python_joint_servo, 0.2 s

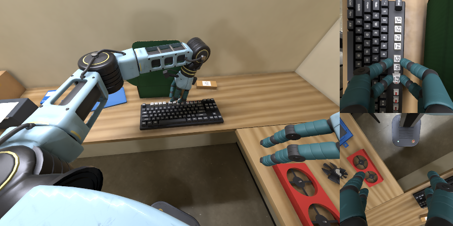R joints 118 51 -72 127 129 -108 -4, 284 -152 1255, 0 0 -100, 0 100 0, 112, tips 19 -66 131, 19 66 131, -19 66 131, -19 -66 131. L joints 91 26 -91 72 -93 107 77, 529 190 1060, -16 26 -95, 85 52 0, 11, tips 19 14 131, 19 -13 131, -19 -13 131, -19 14 131. Torso joints 780. Base. Camera 124 32 1475, 58 27 -77, 42 -91 0
right.servo_j([2.056, 0.893, -1.265, 2.225, 2.259, -1.885, -0.077])
right.gripper.move(0.112)
right.move_thumb(0.019, -0.066, 0.131)
right.move_index(0.019, 0.066, 0.131)
right.move_middle(-0.019, 0.066, 0.131)
right.move_ring(-0.019, -0.066, 0.131)
left.servo_j([1.584, 0.451, -1.580, 1.248, -1.629, 1.875, 1.337])
left.gripper.move(0.011)
left.move_thumb(0.019, 0.014, 0.131)
left.move_index(0.019, -0.013, 0.131)
left.move_middle(-0.019, -0.013, 0.131)
left.move_ring(-0.019, 0.014, 0.131)
torso.move(0.780)
base.move(0.000, 0.000, 0.000)

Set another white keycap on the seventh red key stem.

right.servo_j([2.057, 0.893, -1.264, 2.222, 2.260, -1.887, -0.077])
left.servo_j([1.598, 0.456, -1.630, 1.253, -1.602, 1.838, 1.339])
left.move_middle(-0.019, -0.009, 0.130)
left.move_ring(-0.019, 0.010, 0.130)
torso.move(0.779)
